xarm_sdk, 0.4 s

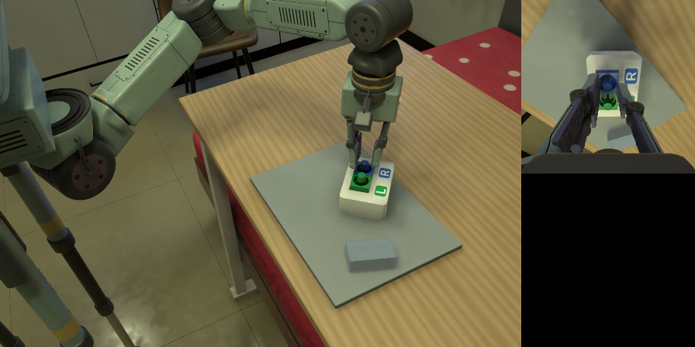R 692 -207 96, 1 0 -100, 72 -69 0, 23. Base. Camera 324 -695 627, 24 69 -68, 91 -41 -9
arm.set_servo_cartesian([692.2, -207.0, 95.9, 180.0, -0.4, 46.1])
arm.set_gripper_position(161)
base.move(0.0, 0.0, 0.0)

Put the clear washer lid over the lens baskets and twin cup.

arm.set_servo_cartesian([664.5, -255.0, 105.8, 180.0, -0.4, 23.4])
arm.set_gripper_position(395)
